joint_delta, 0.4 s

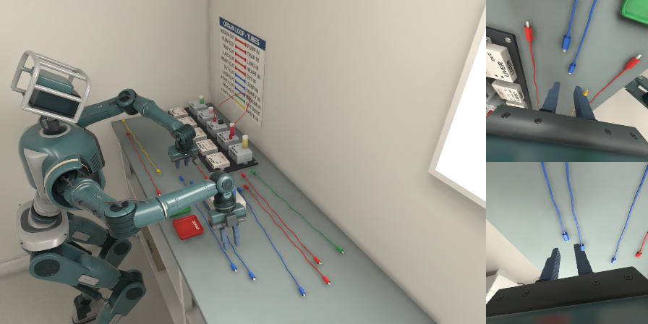R joints 127 73 -125 83 -99 95 -80, 442 -568 87, 0 -33 -95, 100 -5 1, 28. L joints 113 -19 -113 55 -65 102 -23, 456 -67 83, 2 42 -91, -100 -2 -3, 28. Torso joints 287. Base. Camera 62 -1352 973, 39 74 -55, 89 -46 2

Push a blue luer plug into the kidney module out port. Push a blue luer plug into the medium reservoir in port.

R472509489508475472493500 L472482486483490502476500
